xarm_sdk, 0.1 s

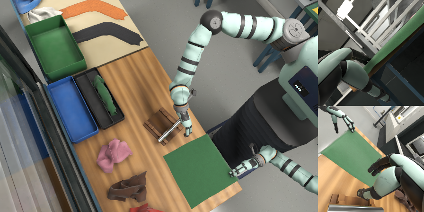R 500 -170 897, 2 9 -100, 19 98 9, 44, tips 13 12 105, 17 68 105, 4 69 105. L 367 107 773, 77 -1 -64, -64 1 -77, 80, tips 13 7 104, 18 -87 105, 3 -86 105. Base. Camera 854 40 1938, -27 -31 -91, -86 49 8
right.set_servo_cartesian([500.2, -170.0, 896.7, 174.9, -0.1, 168.8])
right.set_gripper_position(464)
right.move_thumb(12.8, 11.8, 104.7)
right.move_index(17.5, 68.0, 105.4)
right.move_middle(3.5, 68.8, 105.3)
left.set_servo_cartesian([366.8, 106.8, 773.2, -129.6, 0.2, -90.8])
left.set_gripper_position(848)
left.move_thumb(12.5, 6.6, 104.4)
left.move_index(17.6, -86.6, 105.1)
left.move_middle(3.4, -86.1, 104.9)
base.move(0.0, 0.0, 0.0)

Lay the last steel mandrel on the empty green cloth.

right.set_servo_cartesian([514.7, -181.3, 892.4, 176.8, -0.3, 177.0])
right.set_gripper_position(492)
right.move_thumb(12.9, 9.7, 104.7)
right.move_index(17.4, 70.0, 105.2)
right.move_middle(3.5, 69.9, 105.3)
left.set_servo_cartesian([366.8, 107.4, 770.8, -130.1, 0.1, -90.8])
left.set_gripper_position(691)
left.move_thumb(12.6, 6.0, 104.6)
left.move_index(17.6, -82.7, 106.0)
left.move_middle(3.4, -80.8, 106.0)
base.move(0.0, 0.2, 0.0)
